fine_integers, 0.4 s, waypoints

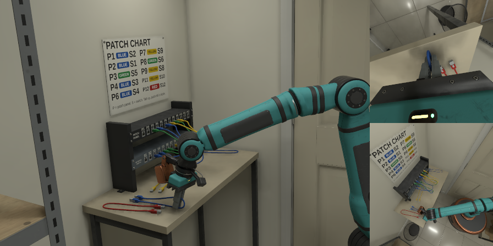R 613 447 19, 25 11 -96, -6 99 9, 4. Camera -175 1374 599, 60 -76 -23, -79 -61 -6
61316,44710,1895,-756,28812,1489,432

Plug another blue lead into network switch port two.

61541,43061,2788,-120,28347,6421,0
